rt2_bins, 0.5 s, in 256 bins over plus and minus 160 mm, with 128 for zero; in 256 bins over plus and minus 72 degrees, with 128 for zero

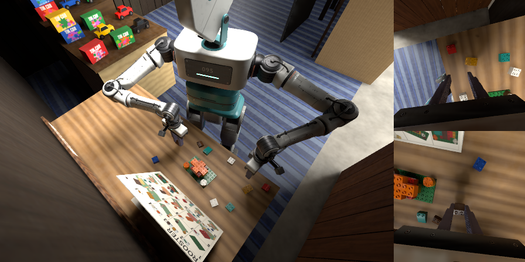R 330 -104 66, 0 0 -100, -35 -94 0, 30. L 378 299 83, 0 0 -100, 89 -46 0, 51. Base. Camera 749 195 938, -50 -22 -84, -34 94 -4

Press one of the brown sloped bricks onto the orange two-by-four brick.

0 192 208 153 128 128 120 255 128 128 128 128 128 128 153 128 128 128
